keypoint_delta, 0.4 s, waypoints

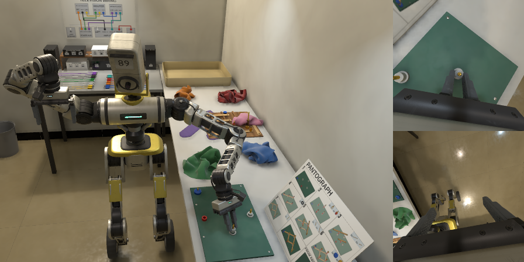R -481 577 1015, 0 100 0, -98 0 -17, 110. L 187 962 898, 26 89 -38, -83 0 -56, 19. Base. Camera 999, 2 51 86, 100 -5 0

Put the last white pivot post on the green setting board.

R500500500 L500509500516499510485499489 B500500500
